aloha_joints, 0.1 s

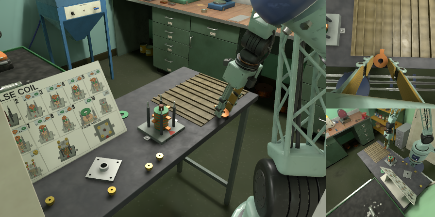R joints 62 21 135 42 17 -84, 352 -466 35, 26 -6 -96, -30 -95 -3, 56. Torso joints 15. Base. Camera 57 509 693, 44 -71 -55, -85 -53 0
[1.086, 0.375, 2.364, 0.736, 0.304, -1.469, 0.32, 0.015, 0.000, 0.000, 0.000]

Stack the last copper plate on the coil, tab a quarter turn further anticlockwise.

[1.046, 0.333, 2.349, 0.568, 0.345, -1.268, 0.26, 0.016, 0.000, 0.000, 0.000]
